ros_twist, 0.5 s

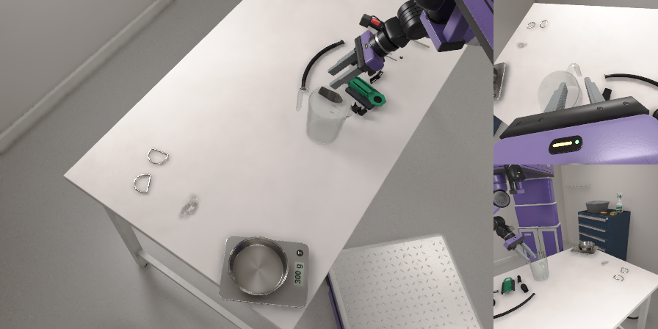R 603 297 183, 7 63 -77, 98 -20 -7, 41. Camera -210 708 1187, 50 -10 -86, -18 -98 1

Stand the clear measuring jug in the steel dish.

twist: {linear: {x: 0.003, y: 0.030, z: -0.077}, angular: {x: 0.00, y: 0.00, z: 0.00}}
gripper: {position: 0.042}
